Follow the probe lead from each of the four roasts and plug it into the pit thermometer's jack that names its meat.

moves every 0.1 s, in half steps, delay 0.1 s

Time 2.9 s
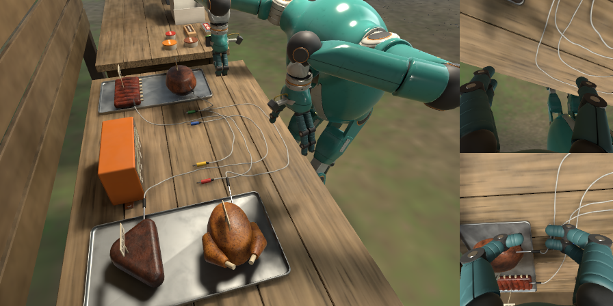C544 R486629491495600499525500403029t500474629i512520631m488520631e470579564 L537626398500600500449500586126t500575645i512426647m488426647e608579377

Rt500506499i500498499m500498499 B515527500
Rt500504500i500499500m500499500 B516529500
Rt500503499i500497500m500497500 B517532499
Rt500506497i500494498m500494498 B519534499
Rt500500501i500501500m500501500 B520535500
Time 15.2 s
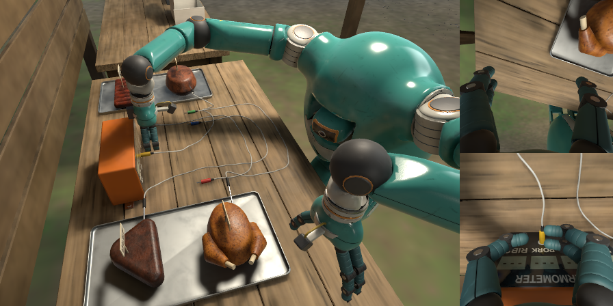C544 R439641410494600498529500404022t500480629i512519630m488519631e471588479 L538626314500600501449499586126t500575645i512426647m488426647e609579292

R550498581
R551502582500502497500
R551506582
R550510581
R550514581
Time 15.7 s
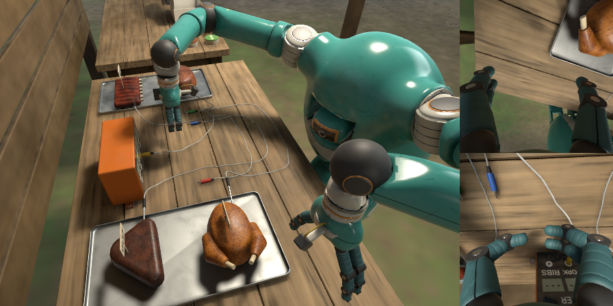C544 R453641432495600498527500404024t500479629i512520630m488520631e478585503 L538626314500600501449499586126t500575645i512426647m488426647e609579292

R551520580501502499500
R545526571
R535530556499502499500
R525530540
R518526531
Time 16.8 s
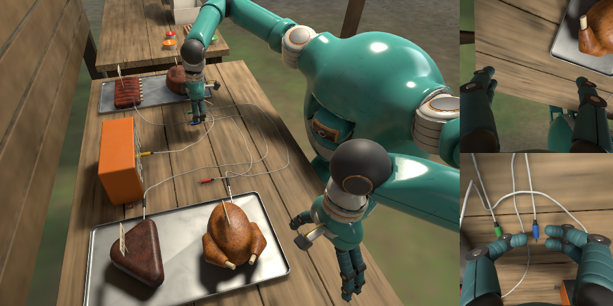C544 R467651454495600498526499403024t500479629i512520630m488520631e493580526 L538626314500600501449499586126t500575645i512426647m488426647e609579292

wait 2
R499514501500498500500
R497528503
R497534503500498500500
R499532501
R500526500
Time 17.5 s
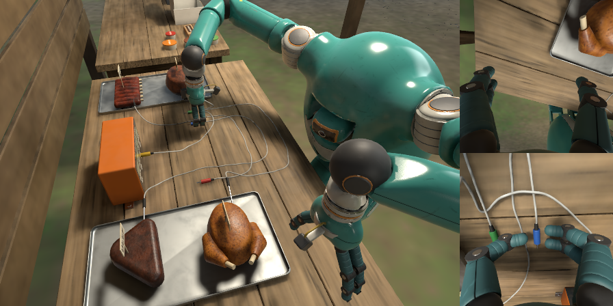C544 R466657455495600498527499404024t500479629i512520630m488520631e493581526 L538626314500600501449499586126t500575645i512426647m488426647e609579292

R501520499
R500510500
R500504500
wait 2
Rt500506501i500495500m500495500
hold
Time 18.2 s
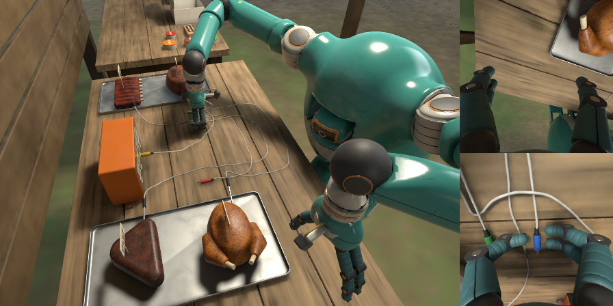C544 R466660455495600498527500404023t500479629i512519630m488520631e492583525 L538626314500600501449499586126t500575645i512426647m488426647e609579292

Rt500501501m500495500
Ri500495500m500495500
Ri500495500m500495500
Ri500495500m500495500
Ri500495500m500495500
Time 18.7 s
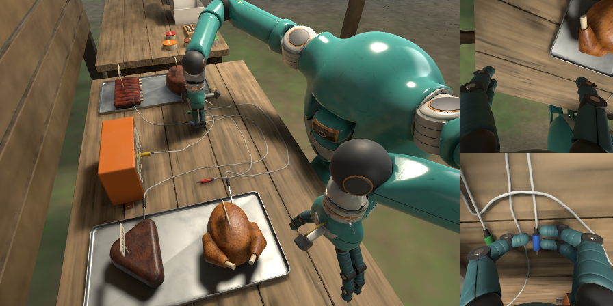C544 R466660455495600498527500404014t500481629i512512630m488512631e492583525 L538626314500600501449499586126t500575645i512426647m488426647e609579292

Ri500495500m500495500
Ri500495500m500495500
Ri500495500m500495500
Ri500495500m500495500
Rt500502501i500499500m500499500
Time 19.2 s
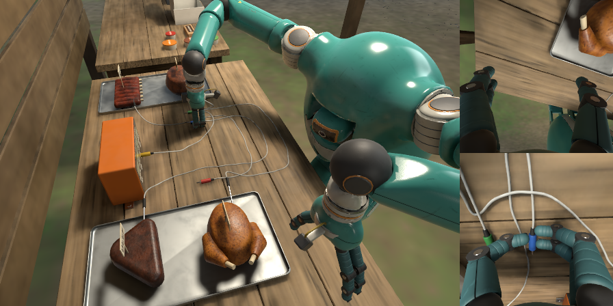C544 R466660455495600498527500404007t500481629i512505631m488505631e492583525 L538626314500600501449499586126t500575645i512426647m488426647e609579292

Rt500509498i500496498m500495497
Rt500515494i500492494m500491494
Rt500518491i500488492m500487492
hold
R501500499t500516491
R501492499m500487492
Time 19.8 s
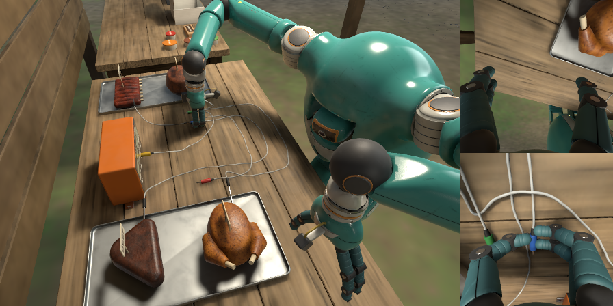C544 R466660455495600498527500404003t500484629i512504630m488505631e492583525 L538626314500600501449499586126t500575645i512426647m488426647e609579292

R500480497i500487492
R499466499
R497460486e497486492
R496462463
R493468435501498499500
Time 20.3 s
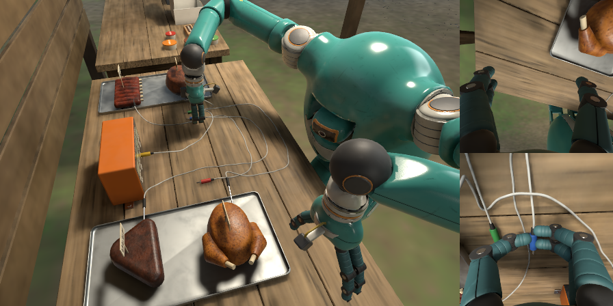C544 R466653454495600498527499404003t500485629i512504631m488505631e492581525 L538625314500600500449499586126t500575645i512426647m488426647e609579292

R490478415
R489486404501498501500
R491492400
R488494400499498501500
R487496401
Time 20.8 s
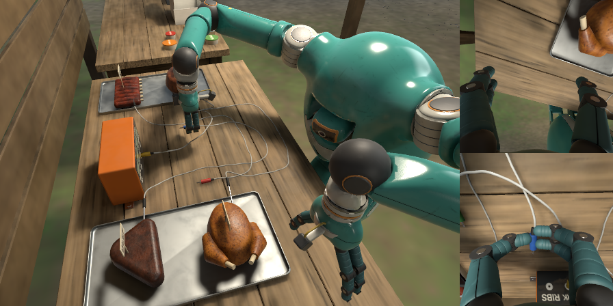C544 R464647431495600499529500404003t500485629i512504631m488505631e479586506 L538626314500600500449500586126t500575645i512426647m488426647e609579292

R484498401500498500500e471510403
R480500400e478506399
R471502409499498501500
R460504423
R454508444499498501500
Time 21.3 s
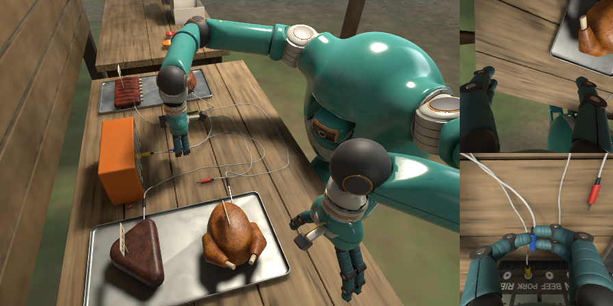C544 R459647404495600499530500405003t500485629i512504631m488505631e471589480 L538625314500600500449500586126t500575645i512426647m488426647e609579292

R453510466
R459510482
R467508491
R479504493
R489502497
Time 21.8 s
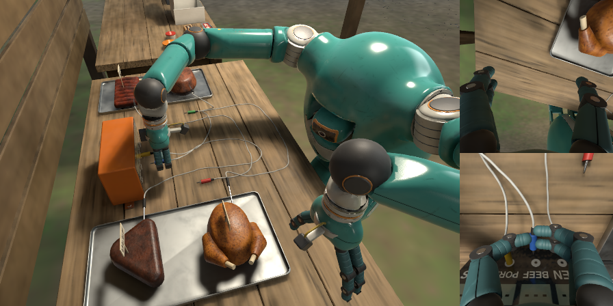C544 R447649395496600498531500405003t500485629i512504631m488505631e471593468 L538626314500600500449500586126t500575645i512426647m488426647e609579292

hold
hold
hold
hold
R493500493
R486502489500498500500
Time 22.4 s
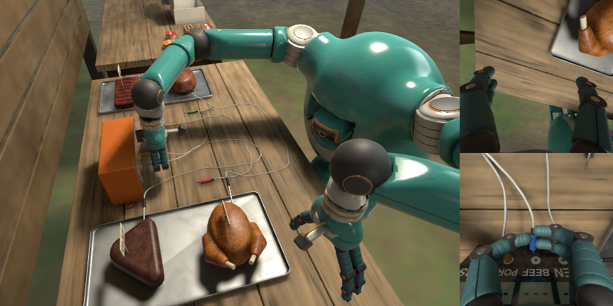C544 R446649395495600498531500405003t500485629i512504631m488505631e471593468 L538626314500600501449499586126t500575645i512426647m488426647e609579292

R486502489
R489500495
R489498497
R491500497
R490500496
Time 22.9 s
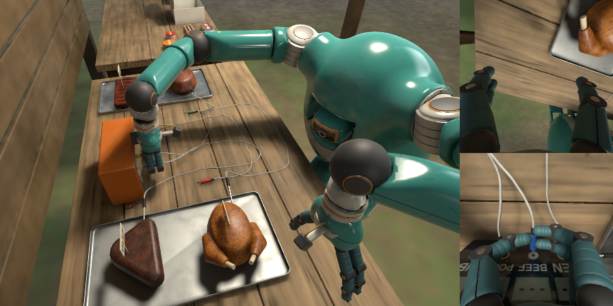C544 R443650393495600498532500405003t500485629i512504631m488505631e471593464 L538626314500600501449499586126t500575645i512426647m488426647e609579292

R489500497
R486500497t500516490m500486491
R482500496
R480500495
R477498495
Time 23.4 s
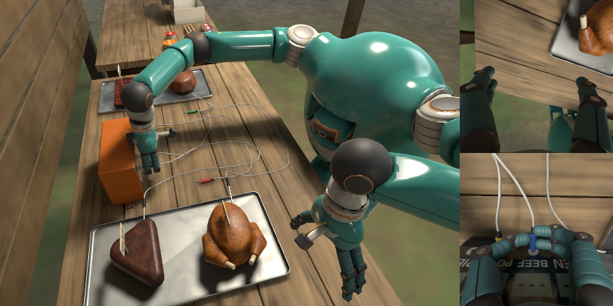C544 R440650392496600498532500405003t500485629i512504631m488505631e471594462 L538625314500600500449499586126t500575645i512426647m488426647e609579292

R472498495
R470500494
hold
R479502496
hold
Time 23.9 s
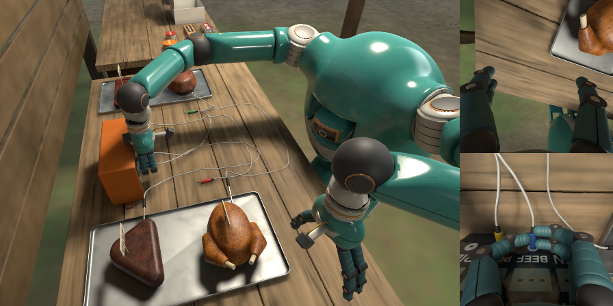C544 R439650392496600499532500405003t500484630i512504630m488505631e472594460 L539625314500600500449499586126t500575645i512426647m488426647e609579292

hold
R490502499
R499502501e499492510
R501502501
R503502500
hold
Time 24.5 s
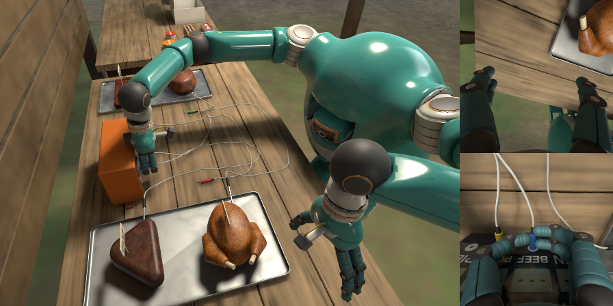C544 R439649392495600498532500405003t500484630i512504630m488505631e471593462 L538626314500600501449499586126t500575645i512426647m488426647e609579292

R501502501
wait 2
Rt500515491i500489493m500488492
Rt500509495i500498497m500497496
Rt500501499i500509500m500507499
Rt500498500i500512500m500511499
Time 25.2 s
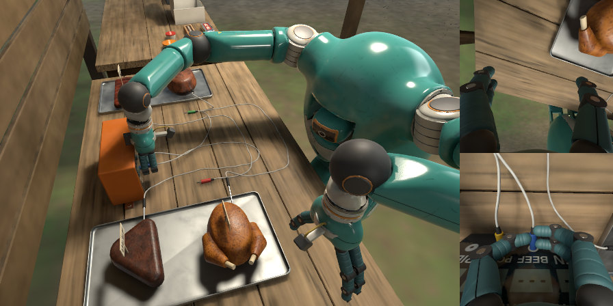C544 R439650392495600498532500405004t500485629i512505630m488506631e471593462 L538626314500600501449499586126t500575645i512426647m488426647e609579292

Ri500512500m500510499
Rt500498500i500507500m500507500
Rt500498500i500502500m500502500
hold
R500496500
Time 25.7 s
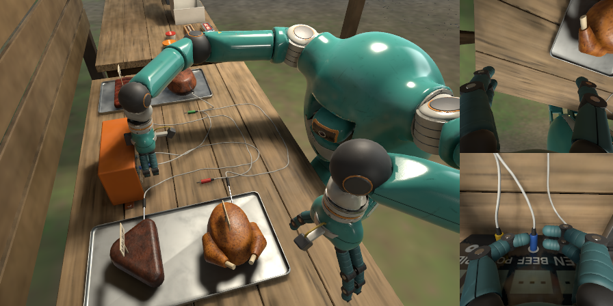C544 R439650392495600498532500405017t500482629i512517630m488517630e471593462 L538626314500600501449499586126t500575645i512426647m488426647e609579292

R499486504t500501500
R500474506
R503468503
R514466500t500497500i500504500m500504500
R534468496500502500500
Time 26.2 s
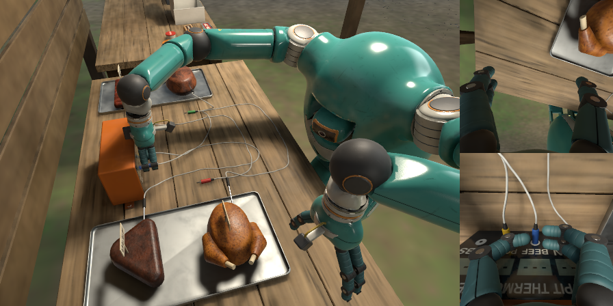C544 R440644393495600498532500405017t500482629i512516630m488516630e471591463 L538626314500600501449499586126t500575645i512426647m488426647e609579292

R556478493
R576490487500504500500
R586500485
R586508485501504499500e501494499
R586514485501504499500
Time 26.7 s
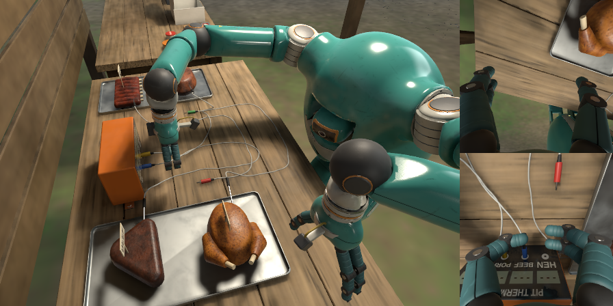C544 R460641389495600498529500404023t500479629i512520630m488520630e472588465 L538626314500600501449499586126t500575645i512426647m488426647e609579292

R585520484500504500500
R575528489501504499500
R558532492
R539534494499502499500
R527528495499502499500
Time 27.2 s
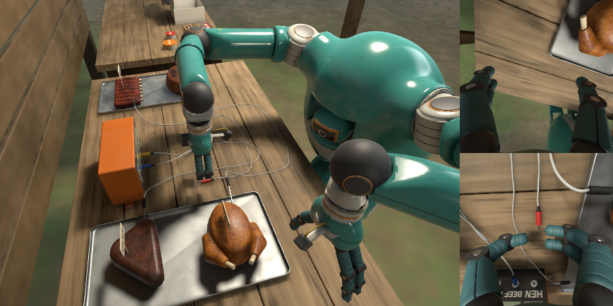C544 R478648386495600499526500403023t500479629i512520630m488520630e472591462 L538626314500600501449499586126t500575645i512426647m488426647e609579292

R517518497
R508510500
R503504500
hold
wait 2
R502514504
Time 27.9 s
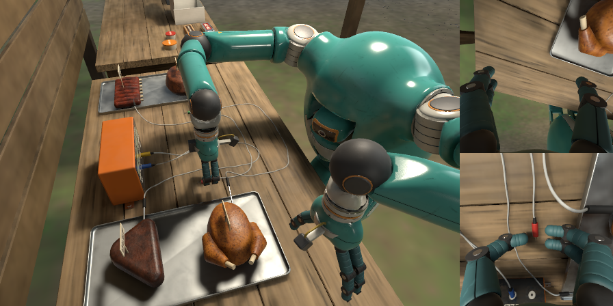C544 R481651386495600498526500403023t500479629i512520630m488520630e472592461 L538626314500600501449499586126t500575645i512426647m488426647e609579292

R503528506
R502534504
R501532501
R501528501
R500520500
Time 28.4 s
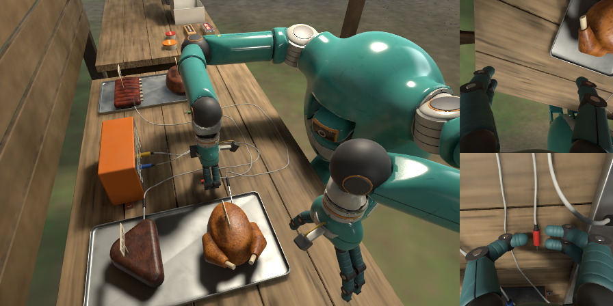C544 R481657387495600499525500403024t500479629i512520630m488520630e471596462 L538626314500600501449499586126t500575645i512426647m488426647e609579292

hold
R500504500i500500501
Re500494497
Ri500500502
Rt500500501
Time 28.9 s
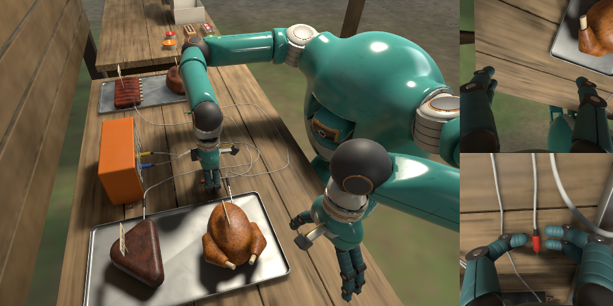C544 R481660386495600498526500403023t500479629i512519629m488520630e471597462 L538626314500600501449499586126t500575645i512426647m488426647e609579292

Rt500504501i500497502m500496501
Ri500496501
Rt500504500i500496501m500495500
Rt500503500i500496501m500495500
Rt500503500i500496501m500495500
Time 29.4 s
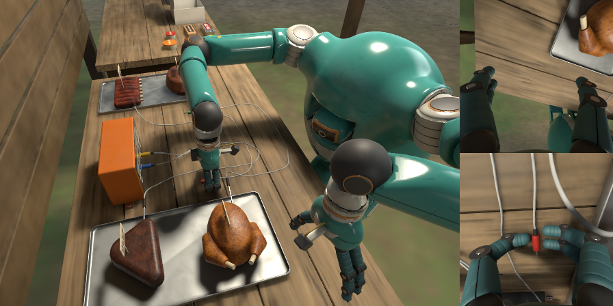C544 R481660386495600498526499403016t500483629i512516630m488516631e471596461 L538626314500600501449499586126t500575645i512426647m488426647e609579292

Rt500503500i500496501m500495500
Rt500503500i500496501m500495500
Rt500503500i500496501m500495500
Rt500498500i500496500m500500499
Rt500502499i500499500m500498499
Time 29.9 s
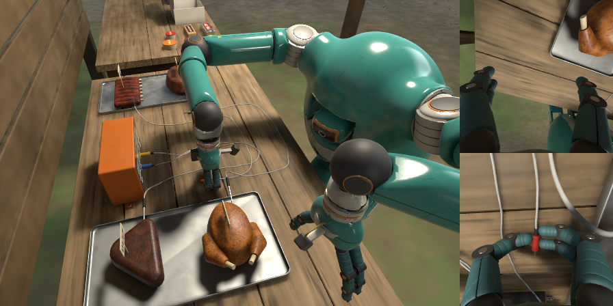C544 R481660386495600498526499403007t500486630i512511630m488511631e471596461 L538626314500600501449499586126t500575645i512426647m488426647e609579292

Rt500508495i500495497m500493496
Rt500513492i500492495m500489494
R499502501t500514491i500489494m500487493
R499494501
R499484501
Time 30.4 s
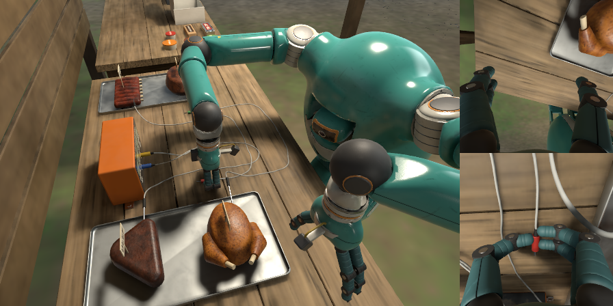C544 R481660386495600498526500403004t500488628i512509629m488510630e471596461 L538626314500600501449499586126t500575645i512426647m488426647e609579292

R499470501t500513492
R497462506m500487493
R485460519500498500500
R471464536
R456474560500498500500
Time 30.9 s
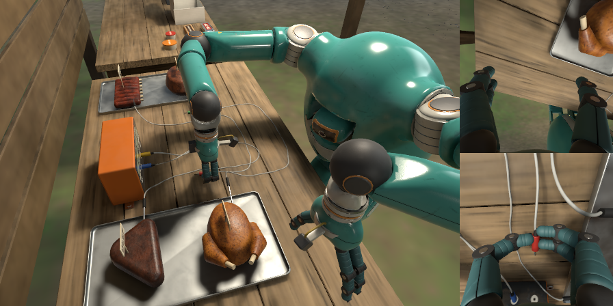C544 R480652388495600498526500403004t500488628i512509629m488509631e471592464 L538626314500600501449499586126t500575645i512426647m488426647e609579292

R445482575500498500500
R441488579501496499500
R438494579501496499500e509484578
R435496576
R431498569500498500500
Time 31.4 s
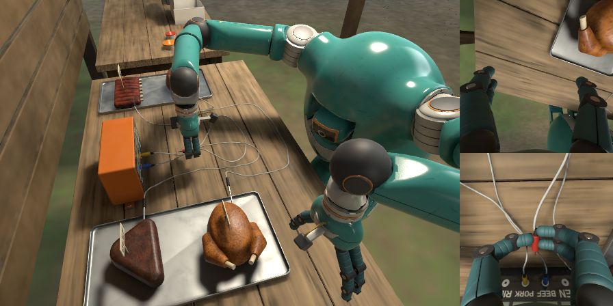C544 R463647410495600498529500404004t500488628i512509629m488509631e473588488 L538625314500600501449499586126t500575645i512426647m488426647e609579292

R428504555500496500500
R427506535
R435508513501498501500
R448510497
R462510491
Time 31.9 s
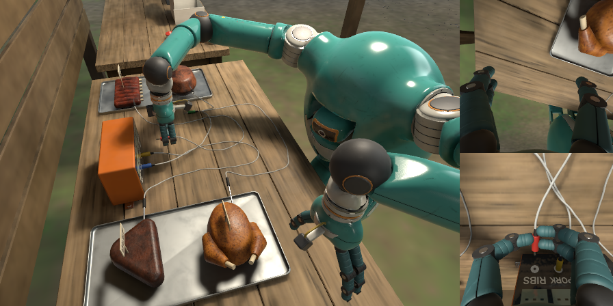C544 R446648420496600498531500405004t500488628i512509629m488509631e474589492 L538626314500600501449499586126t500575645i512426647m488426647e609579292

R473506493
R484504496
R493500499
R499500499
hold
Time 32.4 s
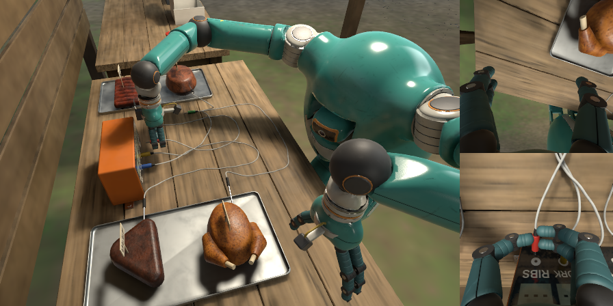C544 R440650419495600499531500405004t500488628i512509629m488509631e473591489 L538626314500600500449499586126t500575645i512426647m488426647e609579292

hold
hold
R491500497500496500500
R486502495500492500500
R486502495
R487500496
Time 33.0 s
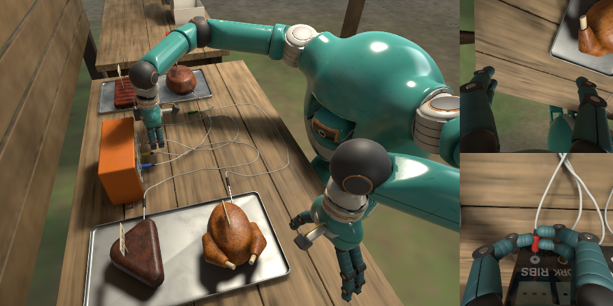C544 R438650418495600499534500406004t500488628i512509629m488509631e472591487 L538626314500600501449499586126t500575645i512426647m488426647e609579292

R489500497
R491500497
R490500499
R489500497
R487500496
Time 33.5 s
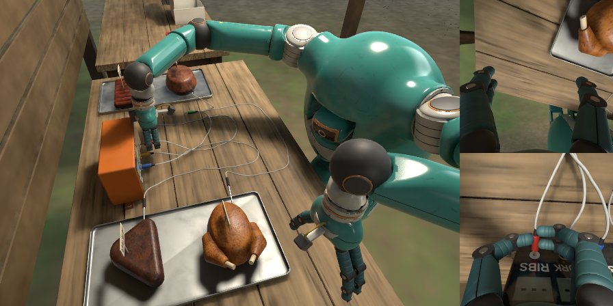C544 R435650418495600499535500406004t500488628i512509629m488509631e472592485 L538626314500600501449499586126t500575645i512426647m488426647e609579292

R486498495
R483500495
R480500495499500501500
R479500493
R480500495
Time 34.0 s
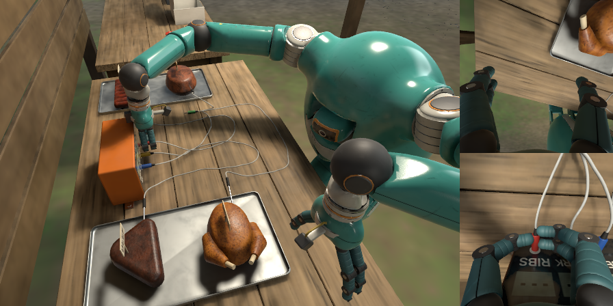C544 R432650417495600499535500406004t500488628i512509629m488509631e472592483 L538625314500600500449499586126t500575645i512426647m488426647e609579292

hold
hold
R483500495
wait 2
R491500497
R500500500e500492506
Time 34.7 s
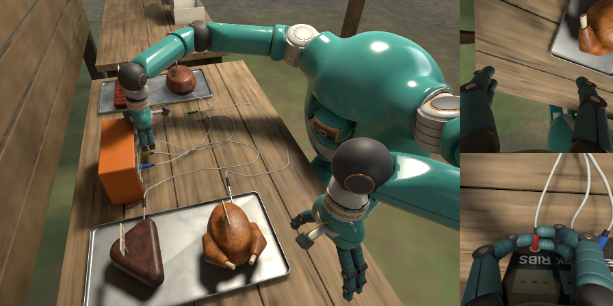C544 R432650417495600499535500406004t500488628i512509629m488509631e471593482 L539625314500600500449499586126t500575645i512426647m488426647e609579292

R503500500e502492507
hold
R501500499
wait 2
Rt500513492i500491495m500489493
Rt500506496i500497498m500496496
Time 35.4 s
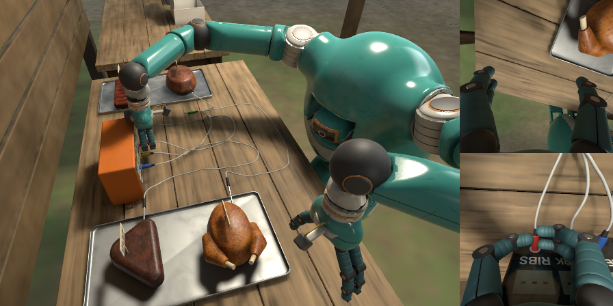C544 R432650417495600498535500406004t500488628i512508629m488509631e472591484 L538626314500600501449499586126t500575645i512426647m488426647e609579292

Rt500498500i500505501m500504499
Rt500495501i500508501m500507500
Rt500495501i500508501m500507500
Rt500496501i500505501
Ri500502500
Rt500499500m500502501
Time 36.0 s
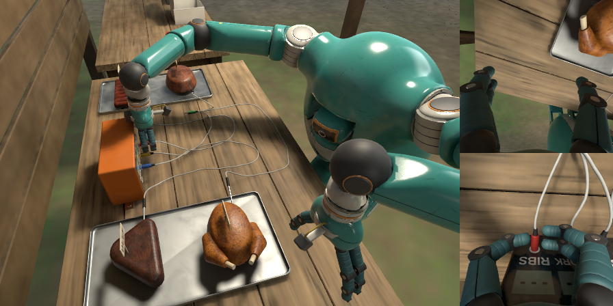C544 R432650417495600498535500406016t500482629i512517631m488515630e472591484 L538626314500600501449499586126t500575645i512426647m488426647e609579292

R500496500t500501500
R500486500t500501500i500499500
R501474501
R504464504
R513464518t500496500i500504500m500503500
